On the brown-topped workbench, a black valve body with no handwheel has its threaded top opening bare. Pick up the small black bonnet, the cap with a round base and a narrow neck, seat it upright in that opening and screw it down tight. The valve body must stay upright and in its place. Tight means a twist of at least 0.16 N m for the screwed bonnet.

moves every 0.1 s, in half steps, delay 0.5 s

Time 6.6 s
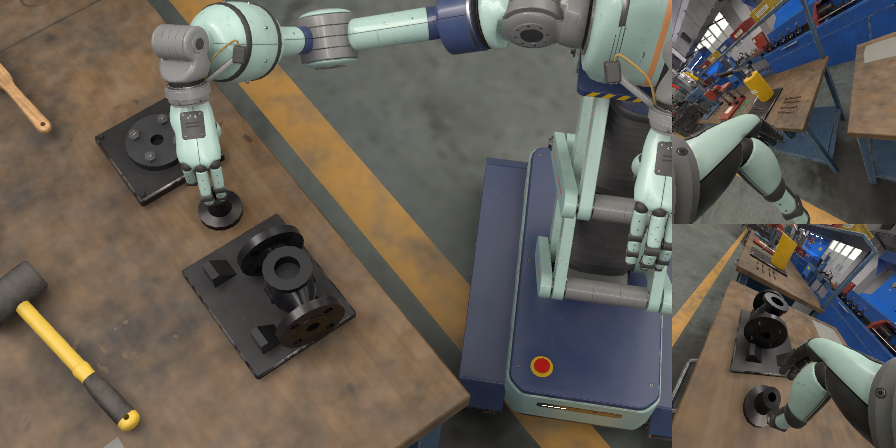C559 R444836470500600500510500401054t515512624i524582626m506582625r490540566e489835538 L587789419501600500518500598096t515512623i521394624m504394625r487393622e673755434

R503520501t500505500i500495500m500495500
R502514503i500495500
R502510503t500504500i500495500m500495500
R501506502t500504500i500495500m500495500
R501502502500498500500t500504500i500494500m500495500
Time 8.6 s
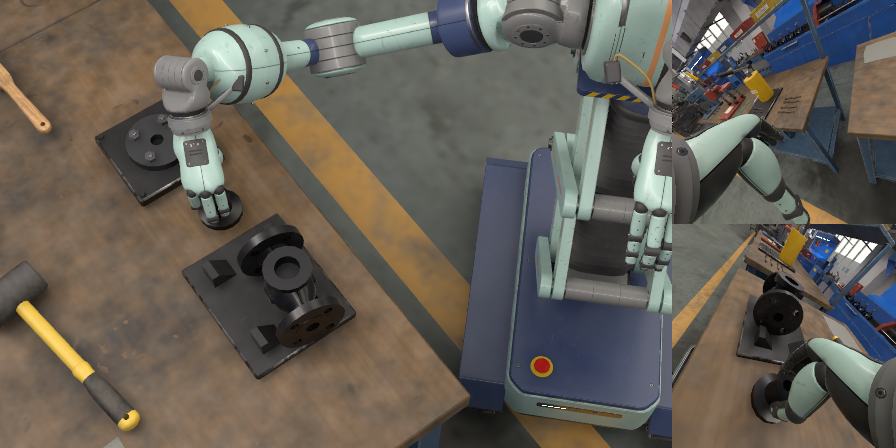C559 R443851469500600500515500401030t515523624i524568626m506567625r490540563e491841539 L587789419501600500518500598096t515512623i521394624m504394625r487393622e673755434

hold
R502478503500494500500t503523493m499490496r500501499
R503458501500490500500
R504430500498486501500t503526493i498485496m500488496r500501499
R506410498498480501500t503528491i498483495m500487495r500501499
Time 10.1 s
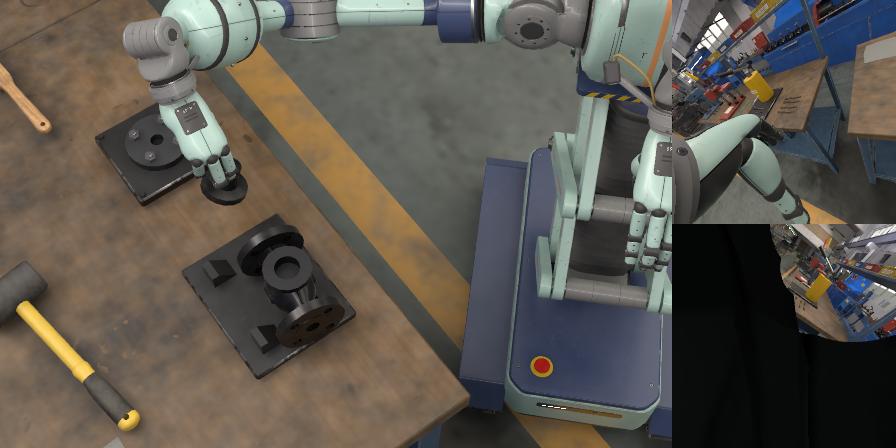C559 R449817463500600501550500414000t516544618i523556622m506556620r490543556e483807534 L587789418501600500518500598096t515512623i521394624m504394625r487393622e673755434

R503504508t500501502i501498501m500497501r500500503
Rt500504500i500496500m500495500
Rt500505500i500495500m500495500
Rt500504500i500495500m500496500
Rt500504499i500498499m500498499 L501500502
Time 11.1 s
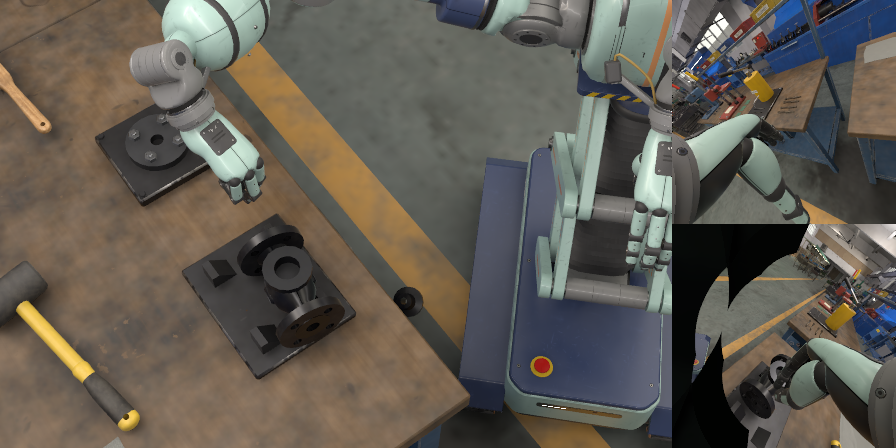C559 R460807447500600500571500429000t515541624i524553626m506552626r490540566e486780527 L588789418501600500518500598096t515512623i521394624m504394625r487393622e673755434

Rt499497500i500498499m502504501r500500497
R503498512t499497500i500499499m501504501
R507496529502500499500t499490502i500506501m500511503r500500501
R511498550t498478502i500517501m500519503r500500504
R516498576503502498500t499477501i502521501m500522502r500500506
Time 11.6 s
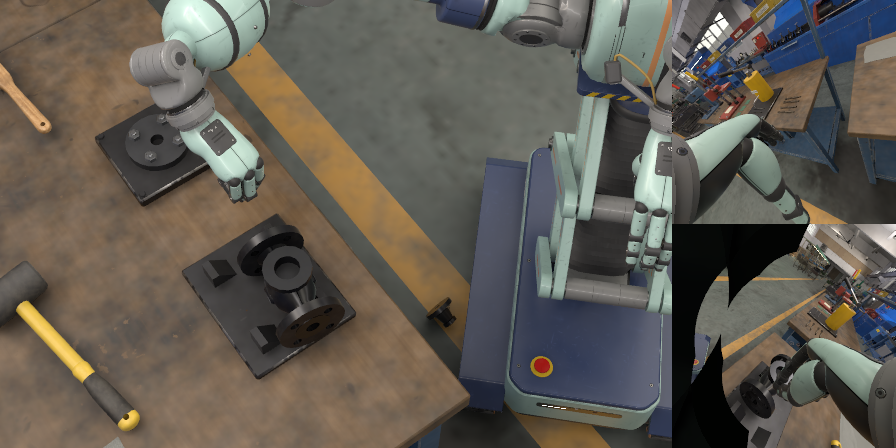C559 R460807447500600500571500429000t515548622i524553626m504546623r490540563e486780528 L588789419501600500518500598096t515512623i521394624m504394625r487393622e673755434

R517500585505502497500t499481500i499514499m500517500
R514502562t500490500i499508499m500511500
R509502537
R510502527
R509502525503500501500m501500499
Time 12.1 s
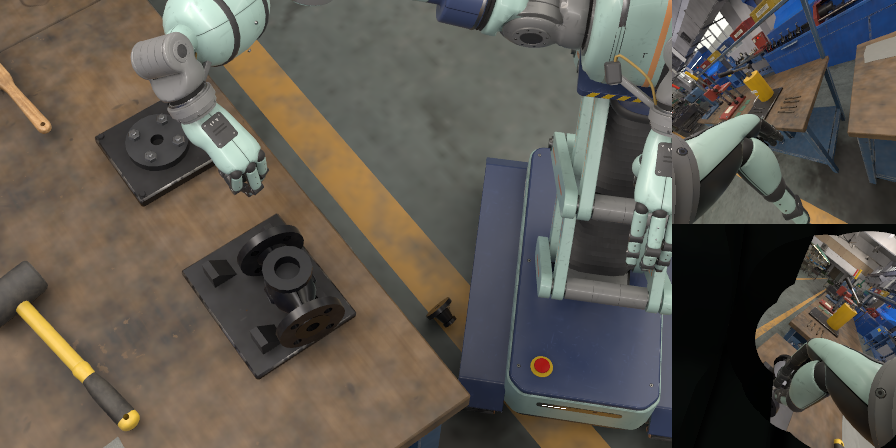C559 R461806452500600501571500429007t515536624i525560626m505557626r490540562e485784531 L588789418501600500518500598096t515512623i521394624m504394625r487393622e673755434

R510502527
R508502528t500501500
R509502525502498499500
R508502523
R507500522e501486509 Le497512492
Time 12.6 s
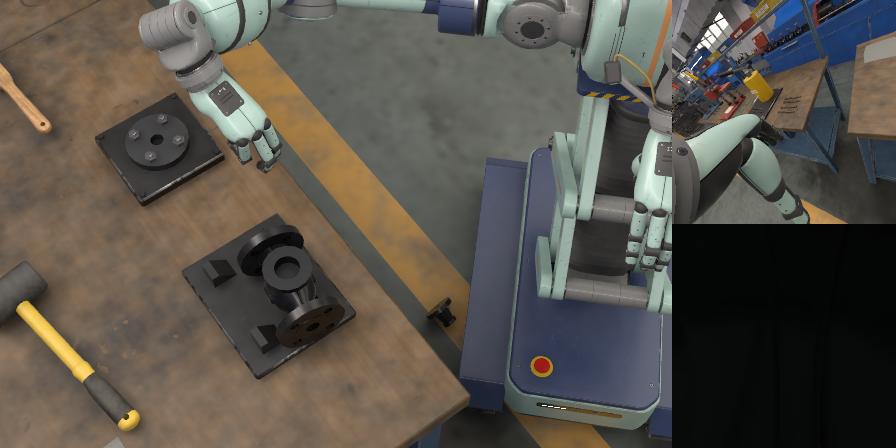C559 R462807464501600503570501428043t515518624i524576626m506576626r490540566e483800535 L588789418501600500518500598096t515512623i521394624m504394625r487393622e673755434

R507502522502500499500e501480513
R507502522e501478516
R505500523e500484512
R505502523500500500500e500486512
R506504524e501486513 Le500510493
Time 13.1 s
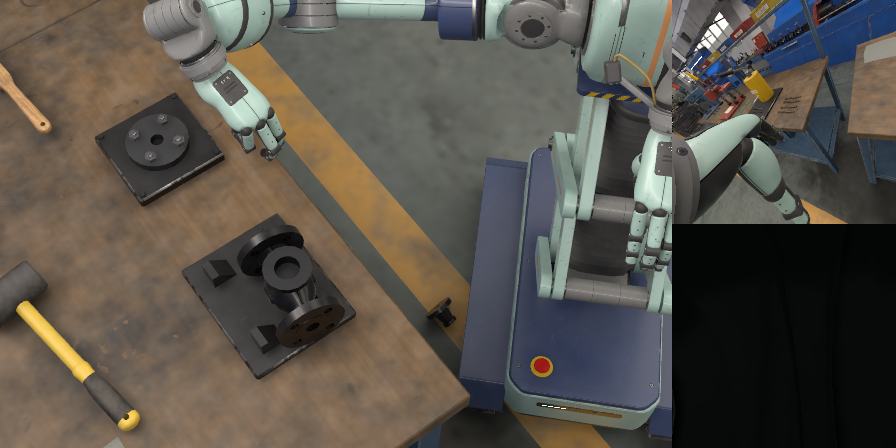C559 R463807469501600504570502428042t515518624i524576626m506575625r490540566e483807534 L588789419501600500518500598096t515512623i521394624m504394625r487393622e673755434

R506502524502502499500e500484514
R508504523e499488510
R507500522e500486507
R505502523e500488507
R505502523503500501500e500488507
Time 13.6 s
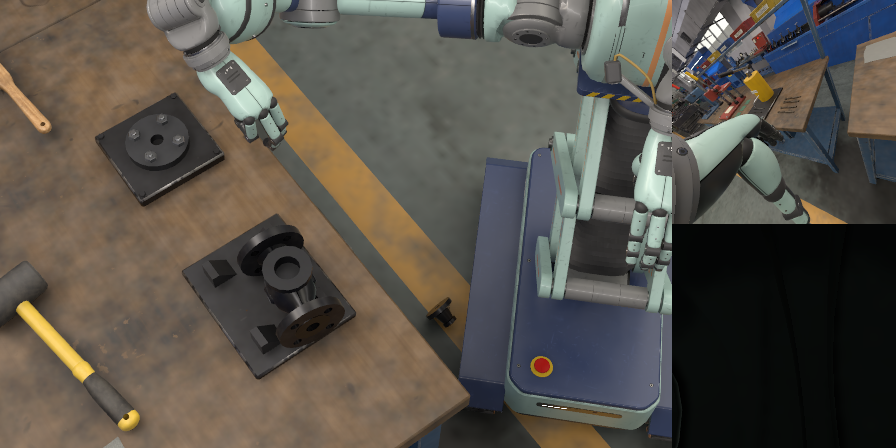C559 R464808474502600504570502428042t515519624i524576626m506575625r490540566e483809539 L588789419501600500518500598096t515512623i521394624m504394625r487393622e673755434

R506504524e501490509
R505502523e499490503
R505500523e499492503
R511508538502500499500e506498520
R521522570503502498500e518510550
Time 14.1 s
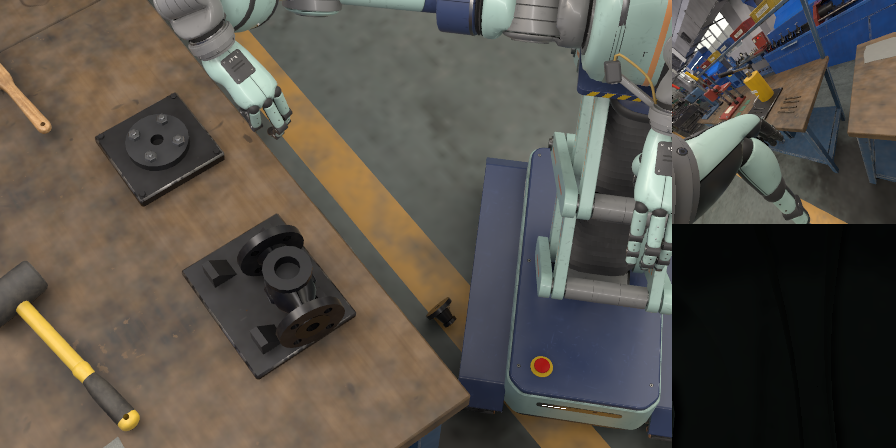C559 R466809479502600505569502428042t515519624i524576626m506575625r490540566e485809545 L587789419501600500518500598096t515512623i521394624m504394625r487393622e673755434

R530534595503502498500e529518571
R535546601505502497500e538524578
R539556594505502497500e542528573
R542564583505502497500
R542574573505502497500
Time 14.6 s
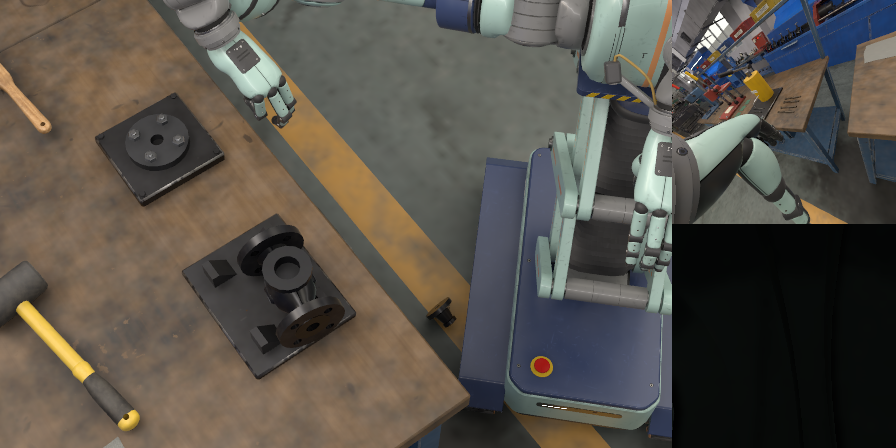C559 R467810486502600507569504428042t515519624i524576626m506575625r490540566e486809552 L587789418501600500518500598096t515512623i521394624m504394625r487393622e673755434

R543580563505500497500e547548543
R547588555505502497500
R547592543506502498500
R547598536506502498500
R545598526503502498500
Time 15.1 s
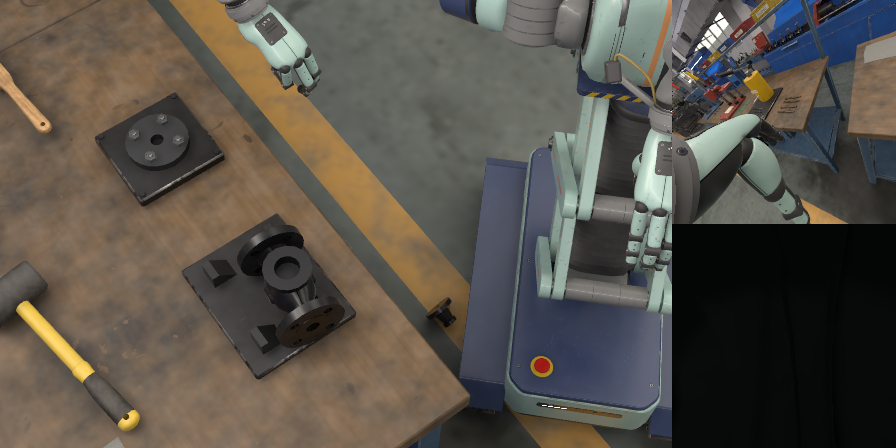C559 R476824510504599511568506427042t515519624i524576626m506575625r490540566e499818575 L588789419501600500518500598096t515512623i521394624m504394625r487393622e673755434

R545600518503502498500e544528519
R545602511505502497500
R546604508505502497500 L502498503
R544606502503500498500
R542602499504500500500
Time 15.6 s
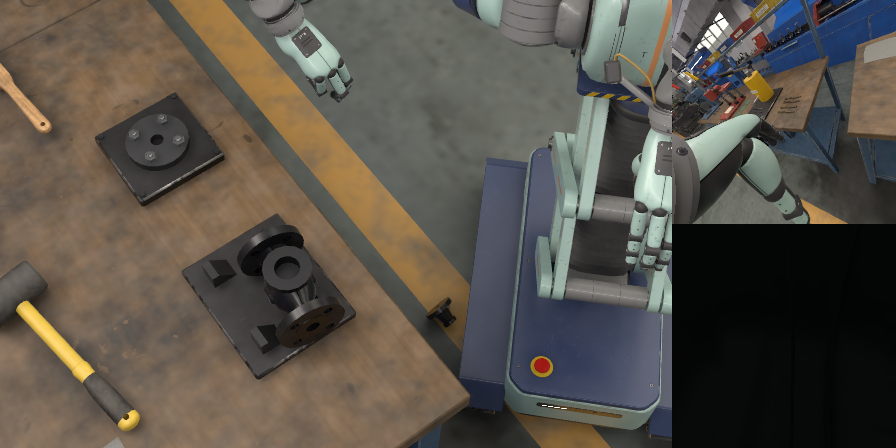C559 R488848523505599516567509426042t515519624i524576626m506575625r490540566e516832588 L588789419501600500518500598096t515512623i521394624m504394625r487393622e673755434

R542604494504502500500
R542604492504502500500
R541604490503502498500e521558474
R541604486503502498500e524566468
R541602483504502500500e517554468
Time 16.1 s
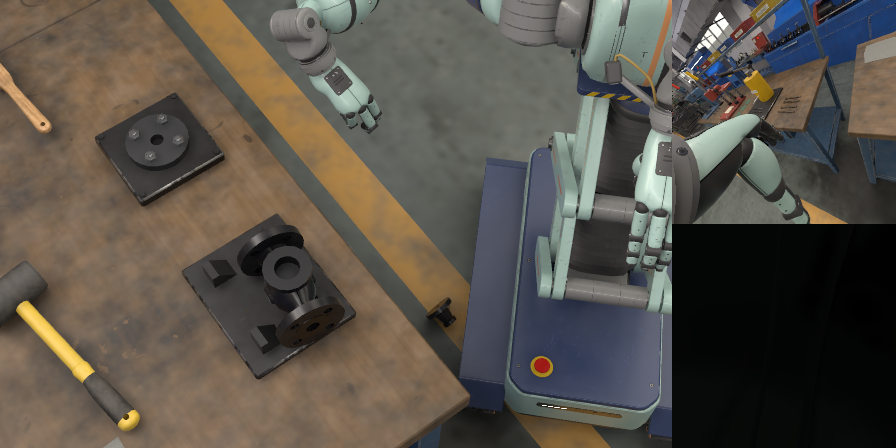C559 R499873526508598520566510425042t515519624i524576626m506575625r490540566e530841594 L588789419501600500518500598096t515512623i521394624m504394625r487393622e673755434

R540600481504502500500e511542469
R541604483503502498500e509544466
R539604482503502498500e508546464
R539602482504502500500e509546459
R539604479504502500500e508548454
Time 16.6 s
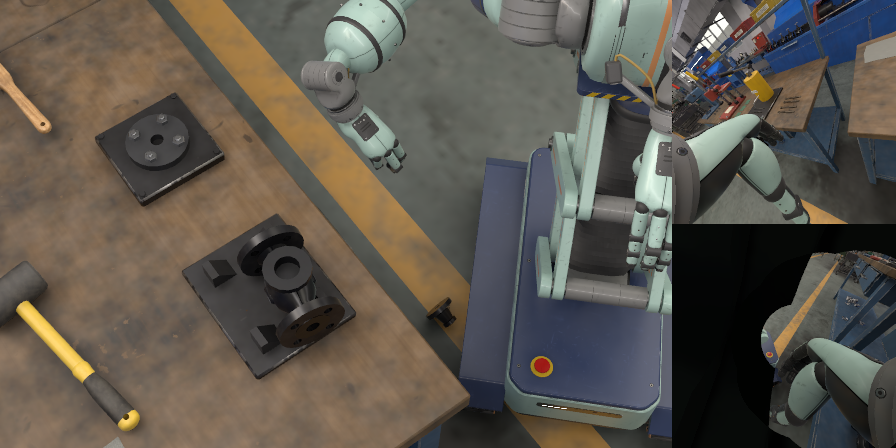C559 R510901524510596524565512425042t515519624i524576626m506575625r490540566e540853591 L588789419501600500518500598096t515512623i521394624m504394625r487393622e673755434

R541604478504502500500e500542455
R539602479504502500500e498540453
R537602483504502500500
R539604482503502498500
R539604482503502498500
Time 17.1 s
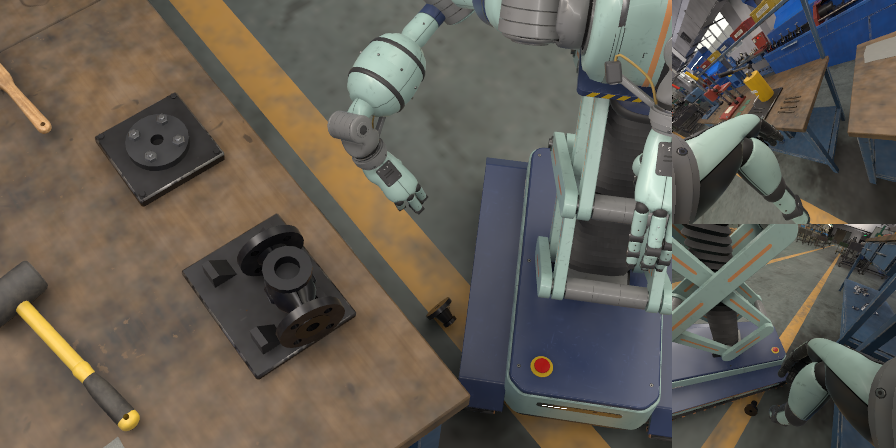C559 R522932519512595529564515424042t515519624i524576626m506575625r490540566e545863585 L588789419501600500518500598096t515512623i521394624m504394625r487393622e673755434

R536596486
R531582489503500501500
R524562494
R517542496
R511526498
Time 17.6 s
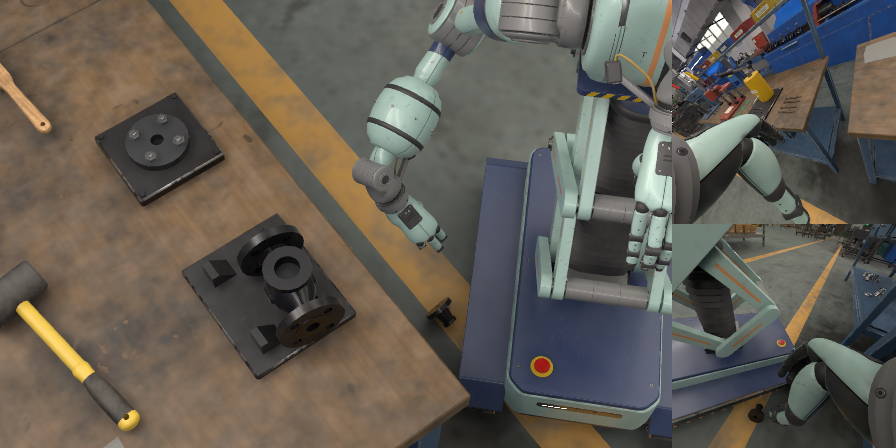C559 R532960514514593534562518424042t515519624i524576626m506575625r490540566e548873574 L588789419501600500518500598096t515512623i521394624m504394625r487393622e673755434

R504512500500500500500
R503504501
hold
hold
hold
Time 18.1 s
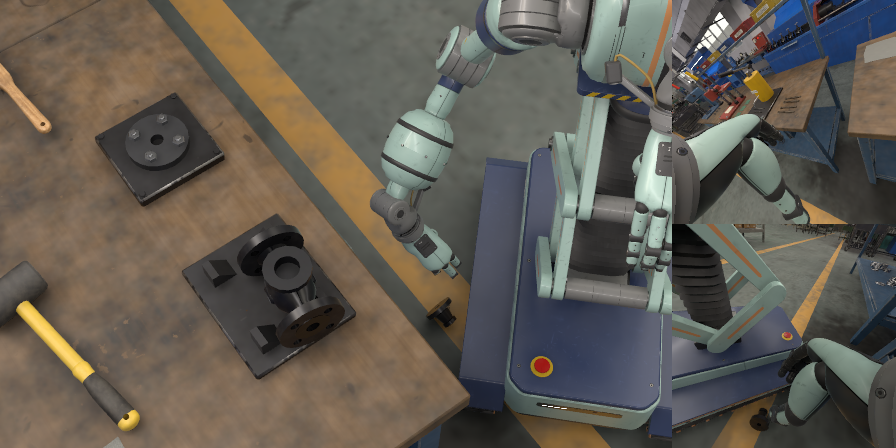C559 R539980511515592536562519424042t515519624i524576626m506575625r490540566e550880562 L588789419501600500518500598096t515512623i521394624m504394625r487393622e673755434

hold
hold
R498500501
hold
hold
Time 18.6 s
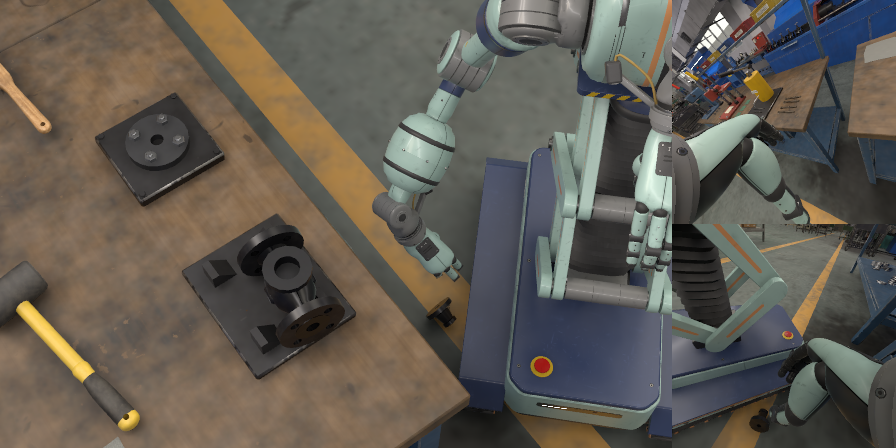C559 R540982511515592536562519424042t515519624i524576626m506575625r490540566e551881561 L588789419501600500518500598096t515512623i521394624m504394625r487393622e673755434

R500500500
hold
hold
R497498499502502499500
R495496496504504495500
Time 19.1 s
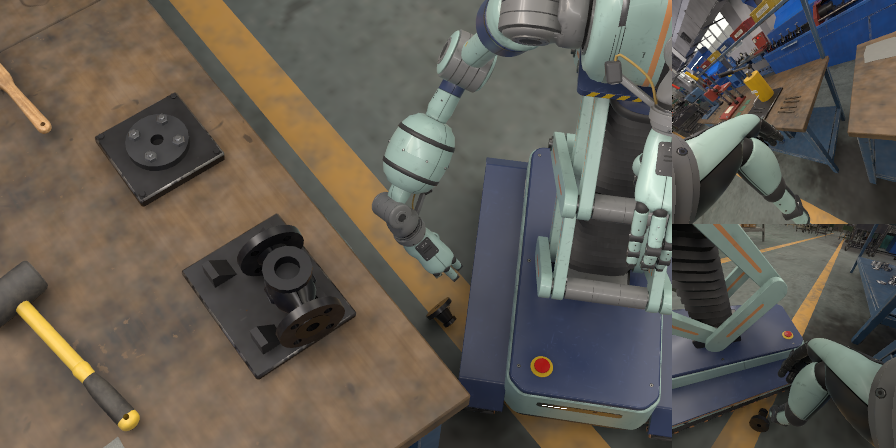C559 R540982511515592536562519424042t515519624i524576626m506575625r490540566e550881561 L588789419501600500518500598096t515512623i521394624m504394625r487393622e673755434

R490494492506506491500
R487492491508508490500
R485490488509508492500
R485490488509508492500
R485490488508508490500
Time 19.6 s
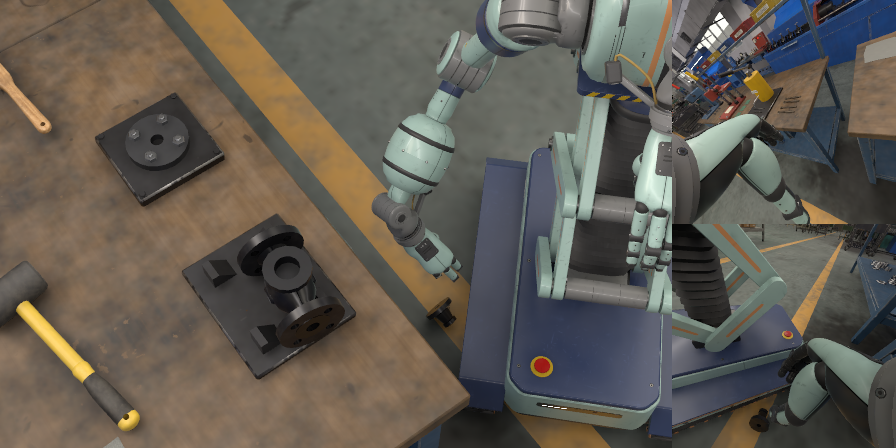C559 R540982511516592536562520424042t515519624i524576626m506575625r490540566e550881561 L588789419501600500518500598096t515512623i521394624m504394625r487393622e673755434

R489492490506506491500
R494496494
hold
R501498502
hold
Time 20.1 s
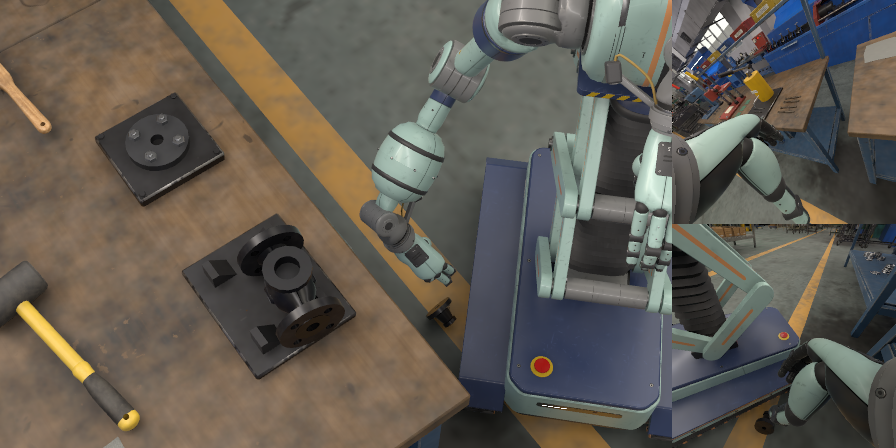C559 R537980508525587541558521421042t515519624i524576626m506575625r490540566e546882555 L588789419501600500518500598096t515512623i521394624m504394625r487393622e673755434

hold
R501504502e503510486 L499502503
R501512502e503518486 L499510503e496524493
R500520500e499526487 L500520504e497534492
R500528500e495532489 L500530504e497544492
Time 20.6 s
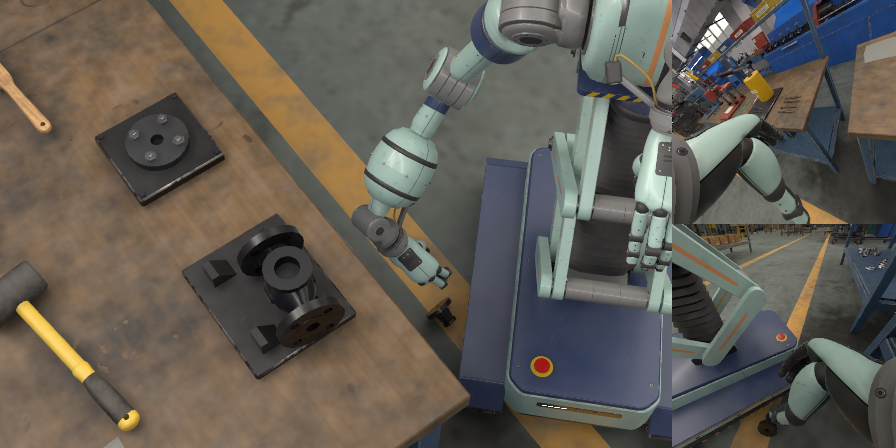C559 R535979507530585543557521420042t515519624i524576626m506575625r490540566e544882553 L588789419501600500518500598096t515512623i521394624m504394625r487393622e673755434

R500536500e495540489 L501538502e497550492
R501544502e496546486 L501544502e497556492
R500552500e495548482 L502550503e498560489
R500550500e495548482 L500550504e496558491
R500542500e497546488 L499544503e497554492
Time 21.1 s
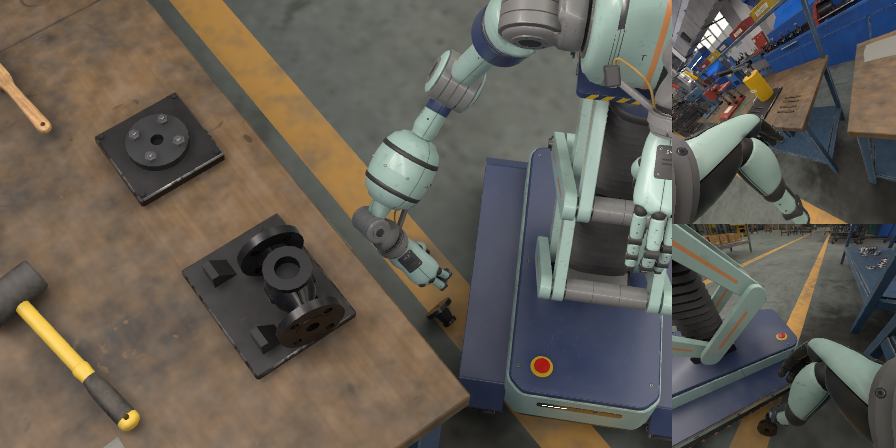C559 R535981507530585543557521420042t515519624i524576626m506575625r490540566e545885552 L588791419501600500518500598096t515512623i521394624m504394625r487393622e673758434

R501538502e497544492 L499538503e497552495
R501540502e497544492 L500540504e497554492
R501542502e496544491 L500542504e497554492
R500544500e497546488 L499544503e497556492
R500540500e496544491 L501540502e498552494
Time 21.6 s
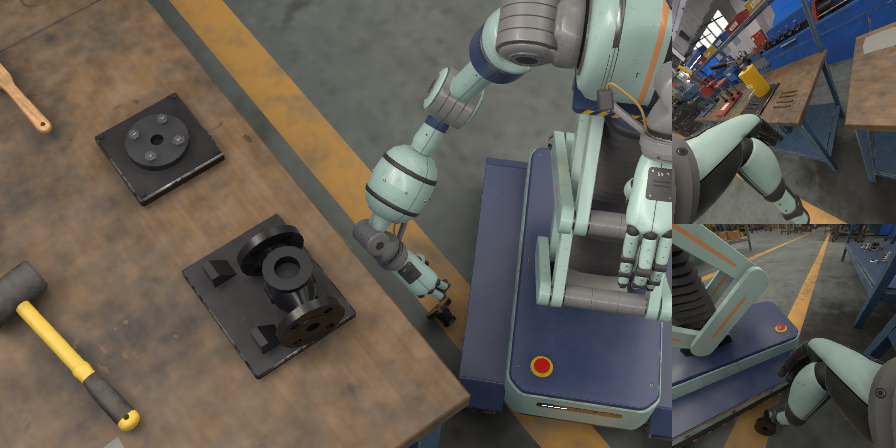C559 R535992507530585543557521420042t515519624i524576626m506575625r490540566e544897551 L588803419501600500518500598096t515512623i521394624m504394625r487393622e673769433

R501542502e496544491 L502542503e498554494
R501540502e497544492 L502538503e498552494
R500544500e498546489 L499542503e497554492
R500542500e497546492 L499540503e496554493
R501542502e497546492 L499542503e496554493
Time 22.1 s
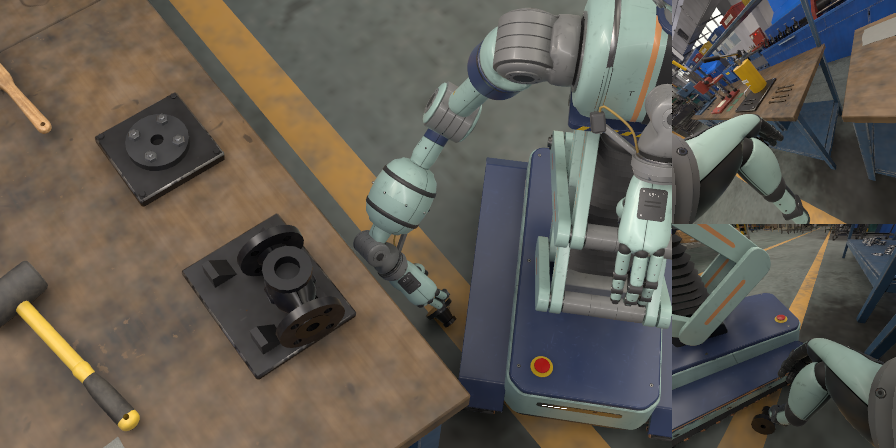C559 R535999507530585543557521420042t515519624i524576626m506575625r490540566e545908551 L588815419501600500518500598096t515512623i521394624m504394625r487393622e673781433

R501542502e497544492 L502542503e497554492
R500544500e496546491 L502544503e497554492
R500542500e497546492 L501542502e498554494
R498542501e497546492 L499544503e496556493
R500542500e497544492 L499542503e497554492
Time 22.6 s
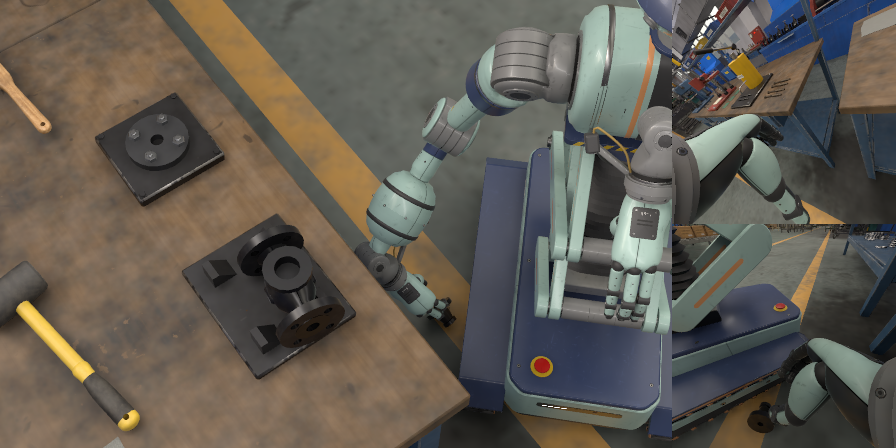C559 R535999507530585543557521420042t515519624i524576626m506575625r490540566e544920551 L588827419501600500518500598096t515512623i521394624m504394625r487393622e673792433

R500542500e497544492 L499540503e497552492
R501542502e497544492 L501540502e498552494
R501540502e497544492 L502540503e498552494
R500540500e498544494 L502540503e498552494
R500534500e499544498 L499534503e497550495
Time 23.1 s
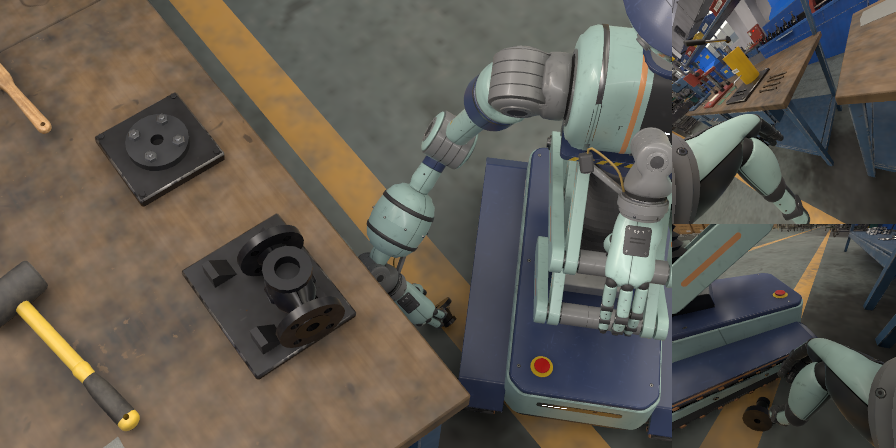C559 R535999507530585543557521420042t515519624i524576626m506575625r490540566e544931551 L588839419501600500518500598096t515512623i521394624m504394625r487393622e673804433

R500526500e499538503 L499526503e496546498
R501516502e498526501 L499516503e497532495
R500508500
R500502500
hold
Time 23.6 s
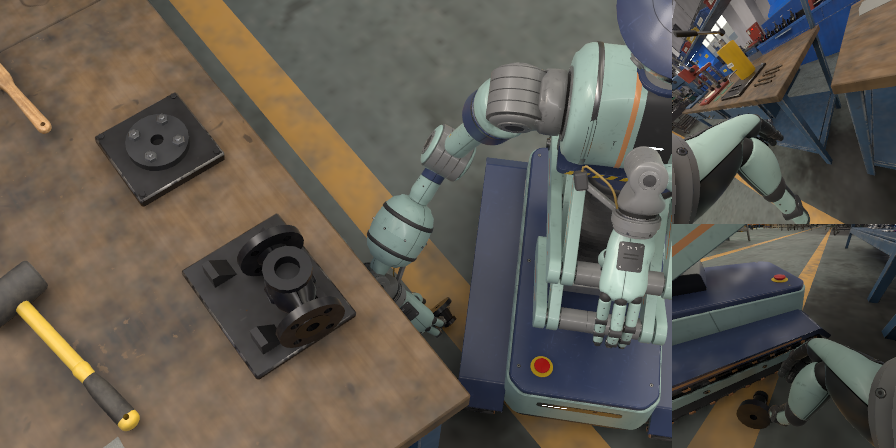C559 R535999507529585543557521420042t515519624i524576626m506575625r490540566e544943551 L588850419501600500518500598096t515512623i521394624m504394625r487393622e673815433

hold
hold
R502506503501500502500t500501500i500499500
R507512507504498502500t500503500i499498500m500499500
R511520510504496502500t501508499i499496499m500497499r500500497
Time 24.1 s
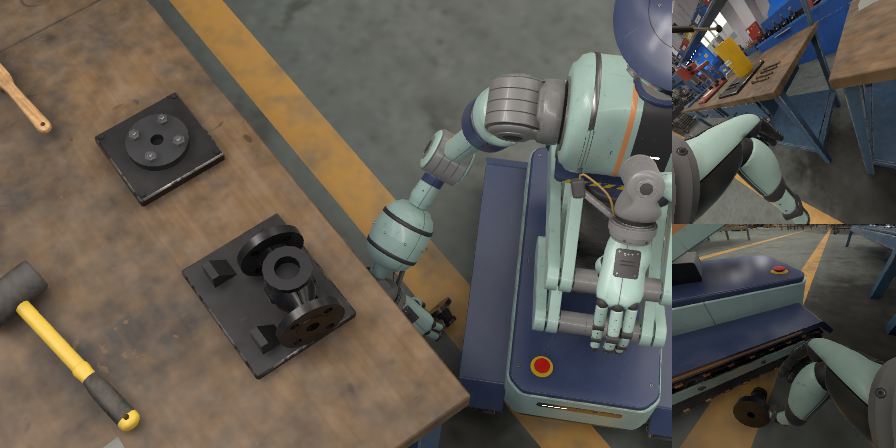C559 R535999507529585543557521420042t515519624i524576626m506575625r490540566e545948552 L588854419501600500518500598096t515512623i521394624m504394625r487393622e673820434

R512526511504496502500t500499500i500499500m500499500r500499500
R514530517505498504500t500498500r500500501
R515532519505496504500m500501501
R515534519505496504500
R514534517507496503500t500499500
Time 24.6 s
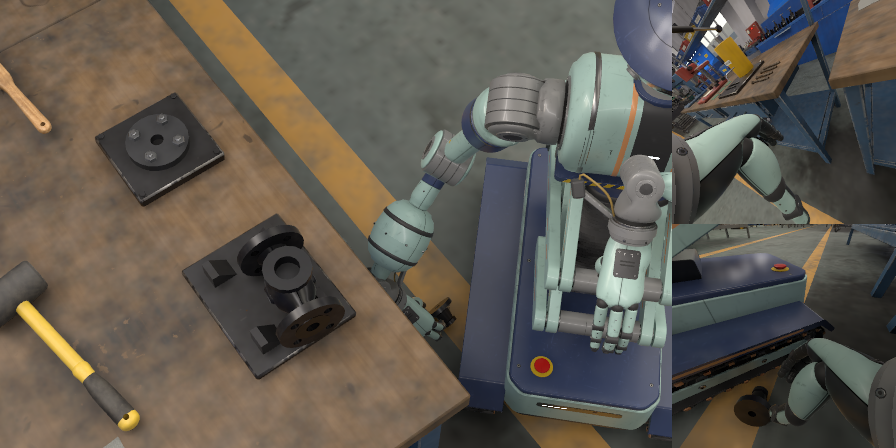C559 R536999507529585544557522421041t515519624i524575626m506575625r490540566e545948552 L588854419501600500518500598096t515512623i521394624m504394625r487393622e673820434

R512530518
R509522513501498502500t500501500i500498500m500498500
R507516510501498502500t500505500i500495500m500495500
R504510507i500495500m500495500
Rt500504500i500494500m500495500
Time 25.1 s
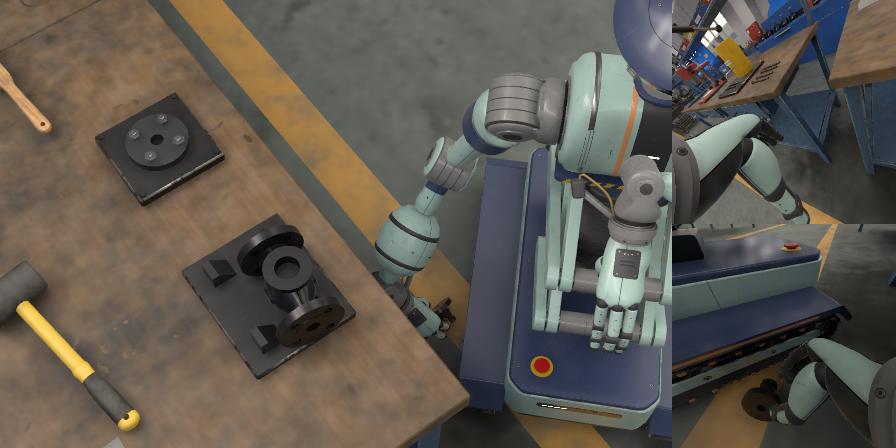C559 R539999512525584549559527424039t515520624i524574625m507574625r490540566e546949548 L588854419501600500518500598096t515512623i521394624m504394625r487393622e673820434

Rt500503500i500494500m500495500
Rt500503500i500494500m500495500
Rt500503500i500493499m500495500
Rt500504500i499492499m500495500
Rt500504500i499492499m500495500
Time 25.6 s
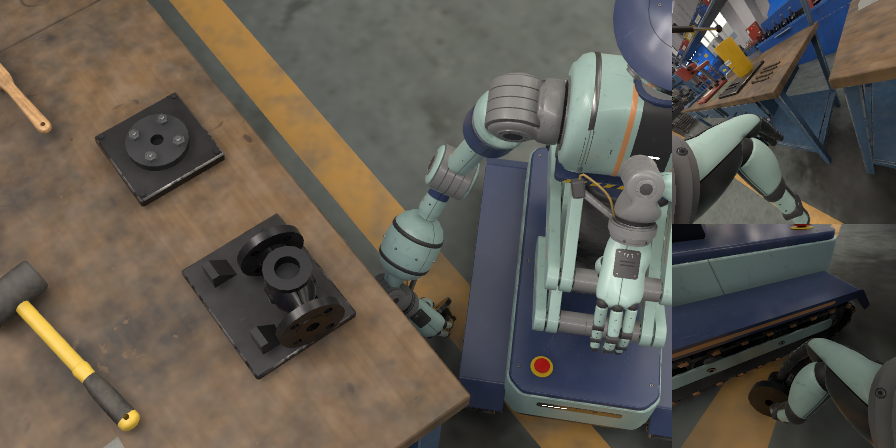C559 R541999515523582552560530426032t515523624i524570626m506570625r490540566e546950545 L588854419501600500518500598096t515512623i521394624m504394625r487393622e673820434

Rt500504500m500495500
Rt500504500i500493499m500495500
Rt500499500i500493499m500495500
Ri499493499m500494500
Ri499493500m500494500
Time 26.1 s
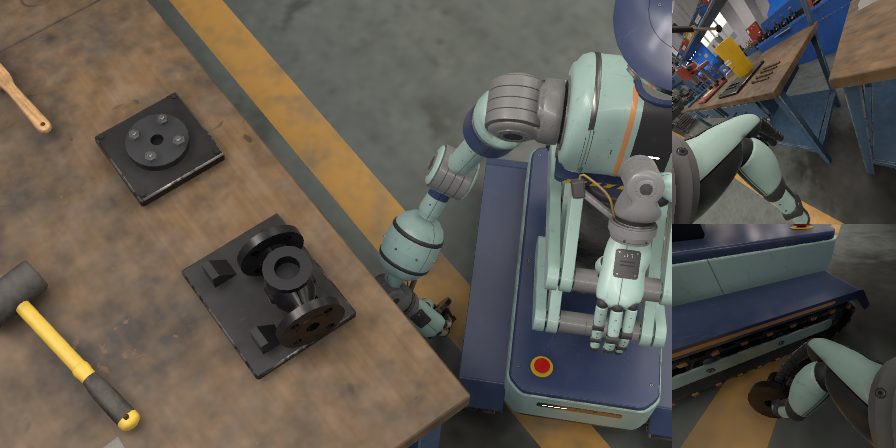C559 R541999515523583551560530426021t515528624i524564626m506562625r490540566e547951545 L588854419501600500518500598096t515512623i521394624m504394625r487393622e673820434

Ri499493499m500499499
Rt500502500m500498499
Rt501513497i499494497m499494497r500500499
R496492505t502524492i497490495m499488494r500500497
R493480504t503532487i496487494m498484491
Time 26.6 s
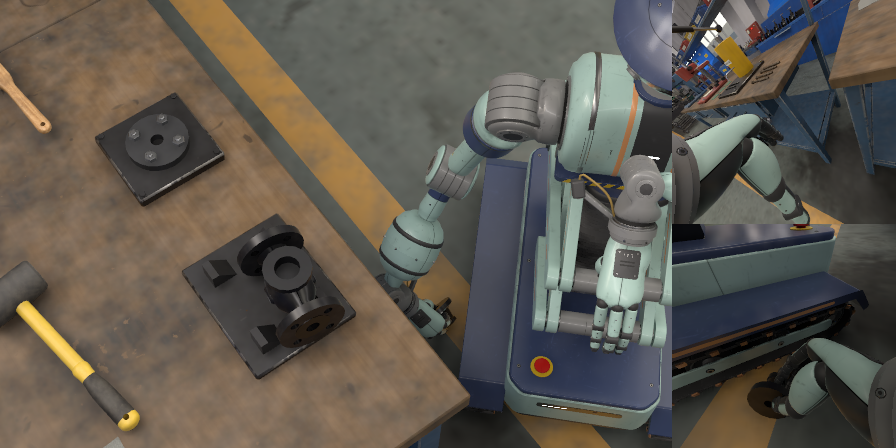C559 R541999515523583551560530426013t515529624i525559626m507555626r490540566e547951545 L588854419501600500518500598096t515512623i521394624m504394625r487393622e673820434

R489464498t503530488r500500497
R485450495i497485494m497484492r500500497
R480440494r500500497
R476434496r500500497
R475434497t501530487m498486492r500501497
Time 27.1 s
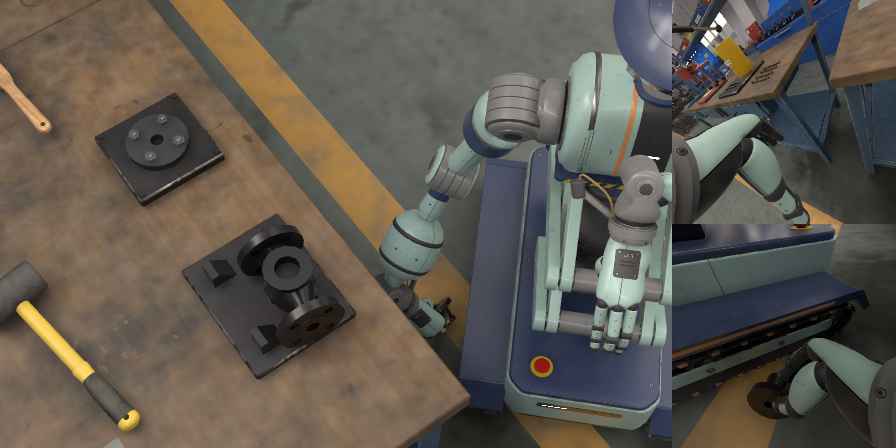C559 R541999515523582552560530426007t515531624i524554625m507553626r490540565e546950545 L587854419501600500518500598096t515512623i521394624m504394625r487393622e673820434

R475436497
R476444496t500530487r500501497
R482454498
R487468499
R490476499t500530487i499484493r500501499
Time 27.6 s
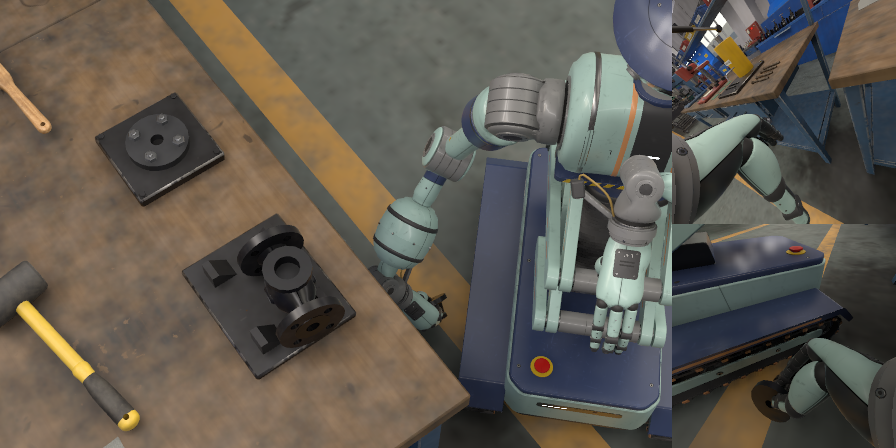C559 R537999514522583552560530426006t517531624i521554626m507551625r490540560e545947555 L587854419501600500518500598096t515512623i521394624m504394625r487393622e673820434

R494486499
R499492498
hold
hold
Rt500530487i498486493r500501500
